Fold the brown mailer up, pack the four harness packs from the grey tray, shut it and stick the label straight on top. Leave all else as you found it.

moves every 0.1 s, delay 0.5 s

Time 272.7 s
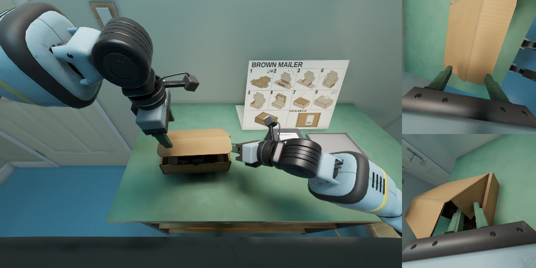C550 R520599322435554554576546546024e623587258 L484573317509598518504517402076e403526295 E500550

hold
hold
hold
hold
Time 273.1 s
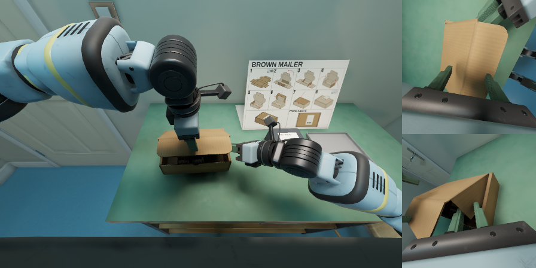C550 R520599322435554554576546546024e623587258 L495579317509598518505517402076e413527300 E500550

hold
L499501500
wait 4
R501498499500500500517
R505495497
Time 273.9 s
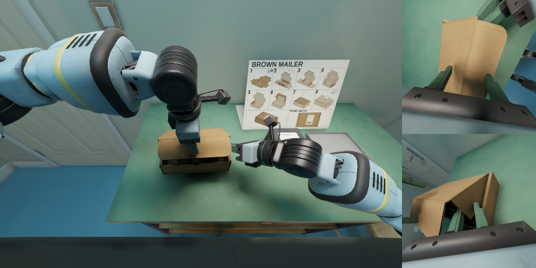C550 R520599322435554554576546546023e623587258 L495581317510598518504518402075e413529300 E500550

R510492493
R518486488
R525482487499500500500
R526483500494500500500
R523486516489500499504
R515492528485500498500
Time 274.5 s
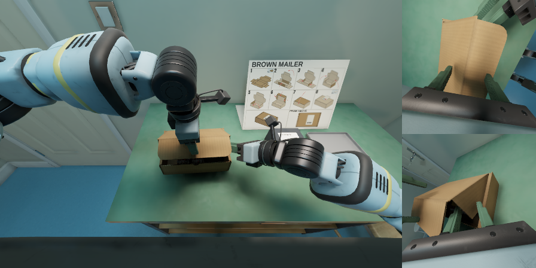C550 R521597321435554554576545546041e624586258 L495581317510598518505517402076e413529300 E500550

R508497532483500497503
R504498533482500497500
R504498532482500498500
R504499532483499498500e477492534
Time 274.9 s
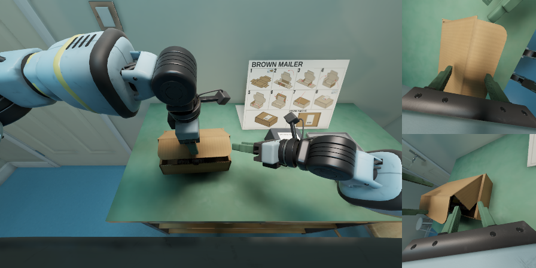C550 R531591318435556552576547544040e632576253 L495581317510598518504518402075e413529300 E500550

R503499532483499497505
R499500530483500497500
R494502529482501497503
R488504527482501497500
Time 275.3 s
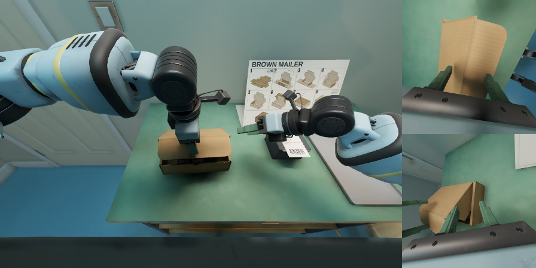C550 R536588333438571534578555530048e625572268 L495581317510598518504517402076e413529300 E500550

R483504525483500497500
R478506522483500497500
R476507520484500497506
R475509517486501497500
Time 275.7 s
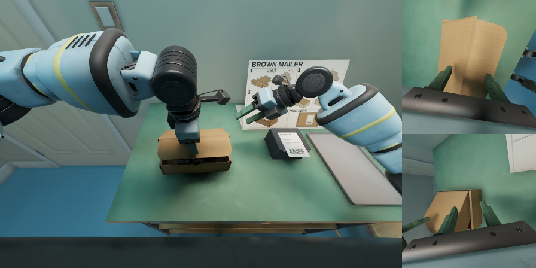C550 R537588345440578516580558517053e616569279 L495581317510598518504517402076e413529300 E500550

R477509514489501498500
R478510512491501498504
R472515508494503499500
R463523503498504499505
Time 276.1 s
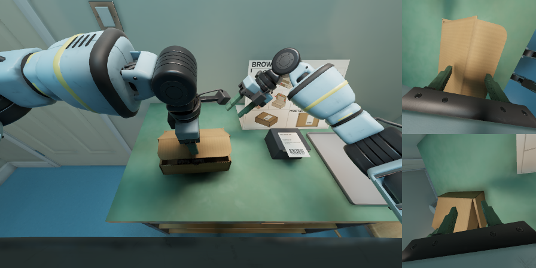C550 R528591357444582490582557500061e590562297 L495581317510598518504517402076e413529300 E500550

R459529497501504499500
R459530493
R471522494
R489508498
